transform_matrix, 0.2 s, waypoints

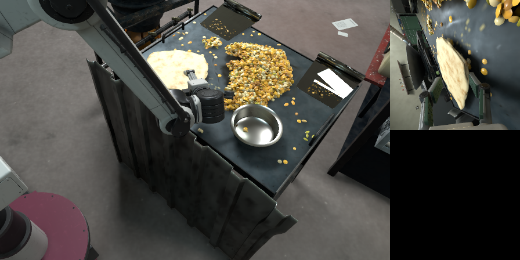R 721 -190 44, 47 72 -52, -28 -44 -85, 58. Camera 160 -665 825, 45 35 -82, 66 -75 5
matrix: 0.840 -0.279 0.465 0.721 -0.542 -0.437 0.717 -0.190 0.003 -0.855 -0.519 0.044; gripper: 0.058

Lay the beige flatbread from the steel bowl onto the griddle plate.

matrix: 0.843 -0.272 0.465 0.704 -0.538 -0.427 0.727 -0.217 0.001 -0.863 -0.506 0.059
